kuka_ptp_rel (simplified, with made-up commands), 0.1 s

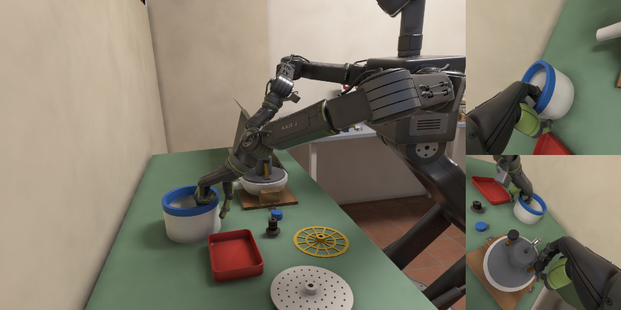R joints 101 23 -101 104 64 -61 64, 494 20 144, 0 0 -100, 89 46 0, 18, tips 15 30 124, 24 64 125, 6 60 125, -10 40 65, -21 39 59. L joints 100 48 -121 84 66 -31 28, 628 297 64, 17 19 -97, -91 40 -8, 34, tips 15 -22 124, 24 -71 125, 7 -72 125, -10 -40 66, -21 -39 60. Torso joints 393. Base. Camera 519 1033 457, 6 -95 -31, -100 -4 -7

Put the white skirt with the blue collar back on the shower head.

R: PTP_REL {A1 0.83, A2 -3.15, A3 -0.82, A4 -0.86, A5 -0.49, A6 -6.21, A7 10.50}
R: GRIP(1.7)
R: SET_middle({middle_x 0.2, middle_y -1.3, middle_z 0.8})
R: SET_ring({ring_x 0.0, ring_y 0.1, ring_z -1.1})
R: SET_little({little_x 0.6, little_y 0.6, little_z -1.1})
L: GRIP(33.9)
